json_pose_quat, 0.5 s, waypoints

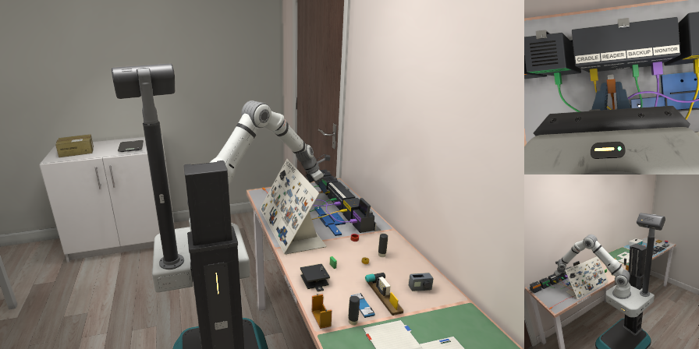R 324 -589 77, -1 -45 -89, -100 1 1, 14. Base. Camera -1306 58 900, 90 -19 -39, -22 -98 -3
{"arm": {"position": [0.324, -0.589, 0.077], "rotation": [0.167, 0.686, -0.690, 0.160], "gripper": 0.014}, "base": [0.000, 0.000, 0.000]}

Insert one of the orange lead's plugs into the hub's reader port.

{"arm": {"position": [0.315, -0.593, 0.052], "rotation": [0.165, 0.689, -0.687, 0.162], "gripper": 0.000}}
